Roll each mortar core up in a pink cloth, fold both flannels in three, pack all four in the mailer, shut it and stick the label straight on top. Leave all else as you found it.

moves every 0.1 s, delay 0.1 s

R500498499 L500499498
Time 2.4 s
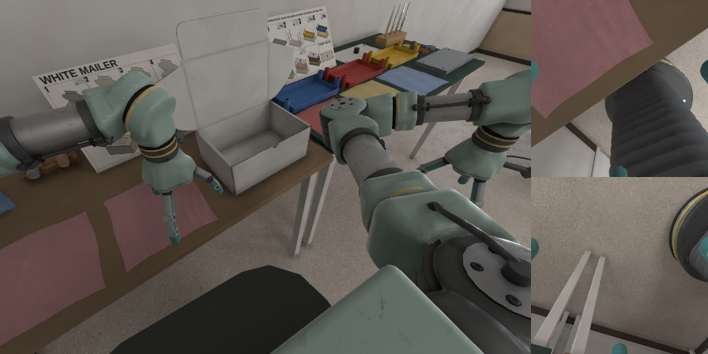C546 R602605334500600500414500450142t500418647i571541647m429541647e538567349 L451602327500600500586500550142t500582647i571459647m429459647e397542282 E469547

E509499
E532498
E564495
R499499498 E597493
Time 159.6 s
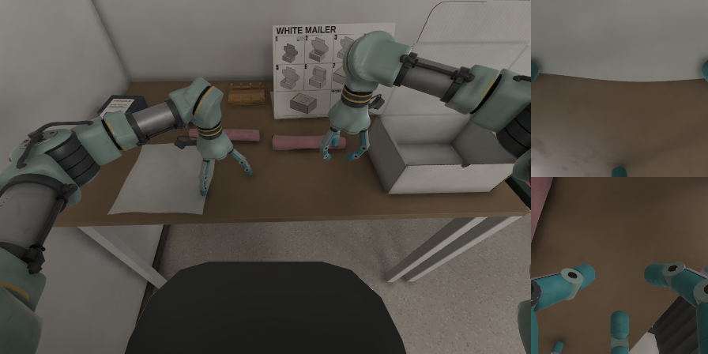C550 R549606356500600500500500400050t500467646i528517647m472516647e601550308 L470630358503600500450502586142t500583646i571459647m429459647e414571312 E500550

L530498499
L530499499
L530499499
L530499498t500499500
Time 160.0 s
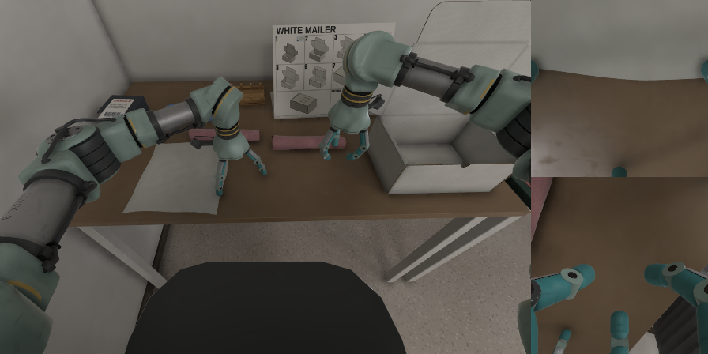C550 R549606356500600500500500400050t500467646i528517647m472516647e601550308 L481630358503600500450502586142t500583647i571459647m429459647e422571315 E500550

L529499498
L529499498
L529499499t500499500
L530499499
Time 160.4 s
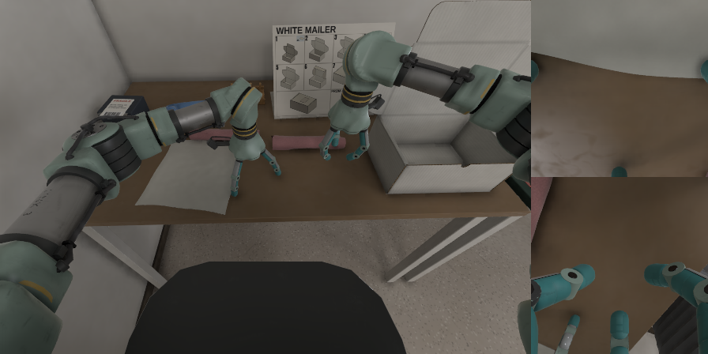C550 R549606356500600500500500400050t500467646i528517647m472516647e601550308 L491630357503600500450502586142t500582647i571459647m429459647e431571317 E500550

L530499499
L530499498
L529499498
L524498498
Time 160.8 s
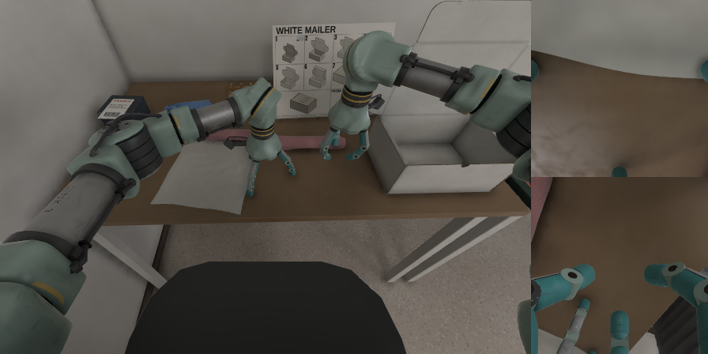C550 R549606356500600500500500400050t500467646i528517647m472516647e601550308 L502630357503600500450502586142t500582646i571459647m429459647e440571318 E500550

L518498499
L510499499
L504499499
hold
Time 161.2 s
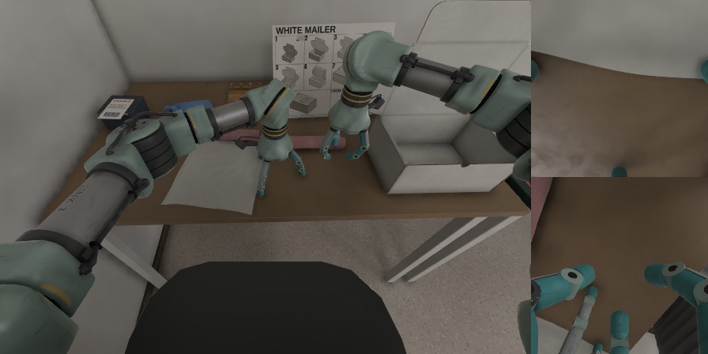C550 R549606356500600500500500400050t500467646i528517647m472516647e601550308 L508630357503600500450502586142t500582646i571459647m429459647e447570318 E500550

hold
hold
hold
L498499499
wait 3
L499496498t500495500i496502500m504502500
L499493498t500488500i489506500m510506500
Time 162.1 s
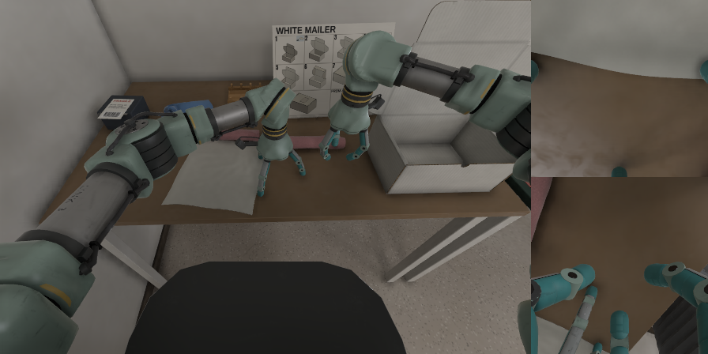C550 R549606356500600500500500400050t500467646i528517647m472516647e601550308 L508630357503600500450502586142t500582647i571459647m429459647e447571318 E500550

L499488499t500488500i490506500m510506500
L499484499t500491500i491506500m509506500
L499482499t500494500i491506500m509506500
L498482498t500495500i490506500m509506500
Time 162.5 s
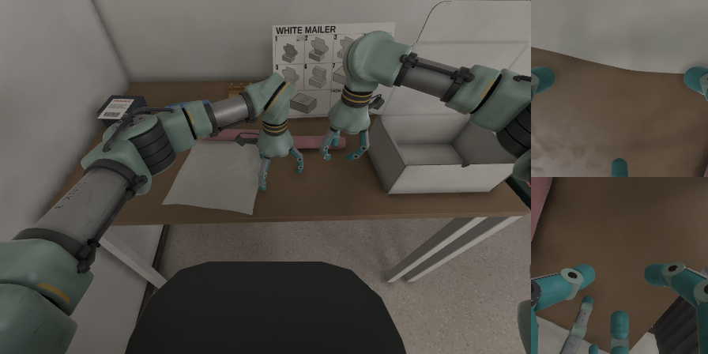C550 R549606356500600500500500400050t500467646i528517647m472516647e601550308 L508626357503600500450502586119t500568647i558467647m442466647e447569319 E500550

L495482498501501500500t500495500i490505500m509505500e497494501
L491482497501502500500t500494500i490505500m510505500
L484484494500504500500t500493500i490506500m510505500
L479487493500505501500t500492500i490506500m510506500
